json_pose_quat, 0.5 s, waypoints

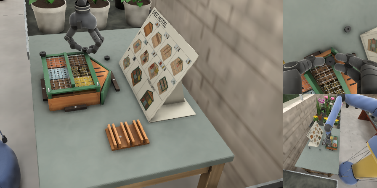R 639 -272 93, 1 0 -100, 79 -61 1, 26, tips 0 -25 159, 15 24 160, -15 24 160. Base. Camera 281 -1409 754, 40 69 -60, 89 -45 7
{"arm": {"position": [0.639, -0.272, 0.093], "rotation": [0.002, 0.896, 0.443, 0.006], "gripper": 0.026, "thumb": [0.000, -0.025, 0.159], "index": [0.015, 0.024, 0.160], "middle": [-0.015, 0.024, 0.160]}, "base": [0.000, 0.000, 0.000]}

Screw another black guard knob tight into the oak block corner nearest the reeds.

{"arm": {"position": [0.639, -0.272, 0.091], "rotation": [0.001, 0.950, 0.312, 0.006], "gripper": 0.015, "thumb": [0.000, -0.021, 0.157], "index": [0.015, 0.015, 0.159], "middle": [-0.015, 0.015, 0.159]}, "base": [0.000, 0.001, 0.000]}
